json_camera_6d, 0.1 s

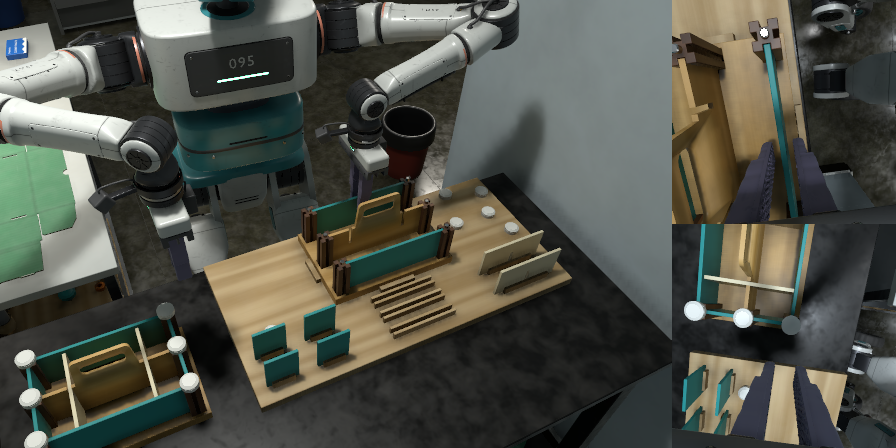R -261 70 991, -2 69 72, -43 -66 62, 22. L 51 -50 1271, -2 69 72, -43 -66 62, 22. Base. Camera 986, 2 -69 -72
{"right": {"position": [-0.261, 0.070, 0.991], "rotation": [-0.901, 0.300, -0.314, -0.434, -0.657, 0.617], "gripper": 0.022}, "left": {"position": [0.051, -0.050, 1.271], "rotation": [-0.903, 0.294, -0.312, -0.428, -0.659, 0.618], "gripper": 0.022}, "base": [0.000, 0.000, 0.000]}

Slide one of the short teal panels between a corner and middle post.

{"right": {"position": [-0.261, 0.070, 0.991], "rotation": [-0.901, 0.300, -0.314, -0.434, -0.657, 0.617], "gripper": 0.022}, "left": {"position": [0.051, -0.072, 1.247], "rotation": [-0.904, 0.294, -0.312, -0.428, -0.660, 0.618], "gripper": 0.022}, "base": [0.000, 0.000, 0.000]}
